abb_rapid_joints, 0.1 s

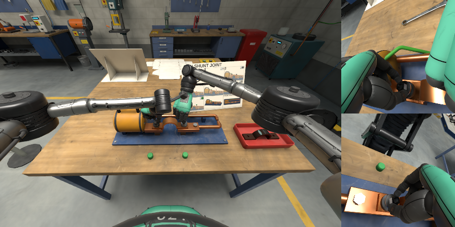R joints 82 15 -86 53 113 -105 -120, 480 -68 106, 0 0 -100, -95 32 0, 5, tips 15 33 125, 15 62 126, 6 43 74, -10 40 66, -21 39 60. L joints 82 29 -93 107 44 -100 112, 477 72 104, 1 0 -100, -82 -57 -1, 5, tips 15 -33 125, 15 -62 126, 7 -44 74, -10 -40 66, -21 -39 59. Torso joints 333. Base. Head 0 42. Camera 103 0 521, 71 0 -70, 0 -100 0
T_ROB_R: MoveAbsJ [82.4,14.7,-86.3,52.9,112.7,-104.8,-120.3], vmax, fine, tool0;
T_ROB_R: g_MoveTo 4.9;
T_ROB_R: Set_thumb [15.2,32.9,124.9];
T_ROB_R: Set_index [15.3,62.2,125.9];
T_ROB_R: Set_middle [6.2,43.4,74.1];
T_ROB_R: Set_ring [-9.7,40.1,66.4];
T_ROB_R: Set_little [-21.0,39.0,59.7];
T_ROB_L: MoveAbsJ [82.1,29.3,-93.0,107.1,44.3,-99.5,111.6], vmax, fine, tool0;
T_ROB_L: g_MoveTo 4.9;
T_ROB_L: Set_thumb [15.2,-33.1,124.8];
T_ROB_L: Set_index [15.2,-62.3,125.8];
T_ROB_L: Set_middle [6.6,-43.6,74.1];
T_ROB_L: Set_ring [-10.2,-40.3,66.1];
T_ROB_L: Set_little [-21.5,-39.2,59.4];
Set_torso [333.1];
Set_base [0.0,0.0,0.0];
Set_head [0.1,42.0];

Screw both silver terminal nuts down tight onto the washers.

T_ROB_R: MoveAbsJ [80.8,19.5,-83.9,58.2,114.5,-98.5,-108.1], vmax, fine, tool0;
T_ROB_R: g_MoveTo 0.0;
T_ROB_R: Set_thumb [16.7,47.0,119.8];
T_ROB_R: Set_index [18.8,43.0,119.9];
T_ROB_R: Set_middle [6.2,43.4,71.1];
T_ROB_R: Set_ring [-9.7,40.1,63.4];
T_ROB_R: Set_little [-21.0,39.0,56.7];
T_ROB_L: MoveAbsJ [83.1,34.2,-94.2,111.1,42.9,-90.6,100.9], vmax, fine, tool0;
T_ROB_L: g_MoveTo 0.0;
T_ROB_L: Set_thumb [16.2,-45.1,120.7];
T_ROB_L: Set_index [17.8,-48.3,121.3];
T_ROB_L: Set_middle [6.6,-43.5,71.1];
T_ROB_L: Set_ring [-10.2,-40.3,63.1];
T_ROB_L: Set_little [-21.0,-39.2,56.9];
Set_base [0.0,0.1,0.0];
